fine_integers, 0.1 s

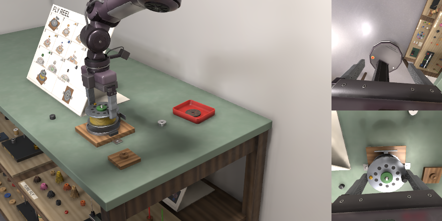R 361 -415 81, 0 0 -100, -96 -29 0, 97. L 272 142 191, 0 0 -100, 42 -91 0, 110. Base. Camera -707 -124 623, 81 -37 -45, -43 -90 -2
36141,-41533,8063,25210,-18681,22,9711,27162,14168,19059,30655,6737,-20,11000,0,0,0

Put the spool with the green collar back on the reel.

36137,-41605,7256,25207,-18684,34,8051,27170,14168,19058,30646,6737,-24,11000,1,1,0
